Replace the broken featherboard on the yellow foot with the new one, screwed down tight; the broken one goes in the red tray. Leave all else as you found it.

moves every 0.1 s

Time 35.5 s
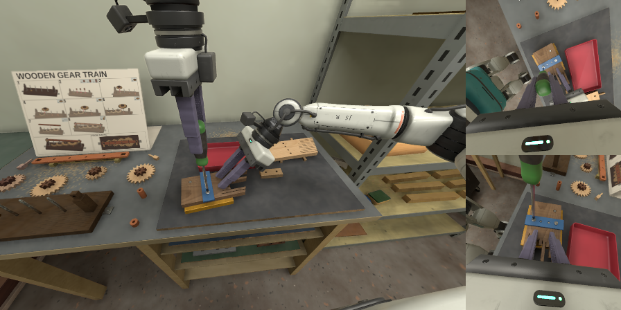C541 R490596325437576484475499597030e600539304 L482553315500600500514500599031e430486261

L499498502500547500500e490514512
L499500502500555500500
L500501501500557500500e493513510
L500501501499557500500
L500501501499557500500e497509506
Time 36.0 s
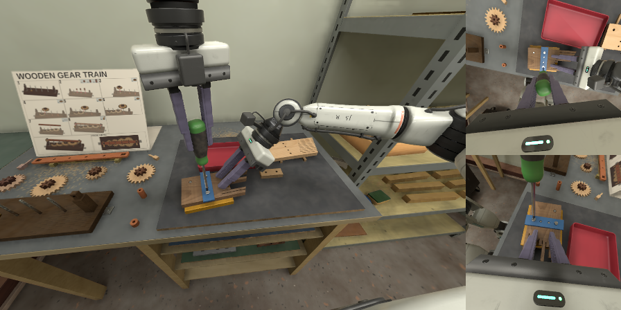C541 R490596325437576484475500597030e600539304 L482553315500600500593500536031e425494267

L500501501500557500500
L500501501500557500500e497509506
L499501501500557500500
L500501501500557500500e497511507
L500501501500557500500
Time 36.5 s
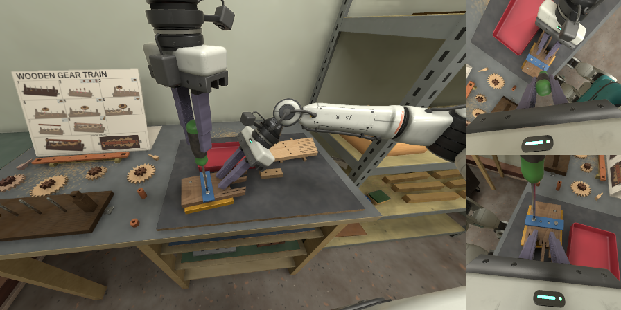C541 R490596325437576484475500597030e600539304 L482554315500600500574500433031e423499270

L500501501500558500500e499511507
L499501501500558500500
L500501501500557500500e499510506
L500501501500557500500
L500501501500557500500e500509505
